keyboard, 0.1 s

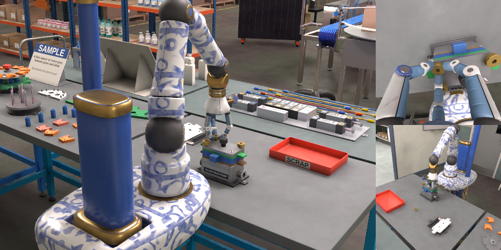R 106 651 1583, 0 100 0, 19 0 -98, 19, tips 0 -18 146, 15 9 145, -15 9 146. Base. Camera 784, 0 36 93, 100 -1 0

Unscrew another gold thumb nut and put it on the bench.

> q13 x15 thumb 0 2 -1 index -2 -2 -2 middle 2 -1 -2
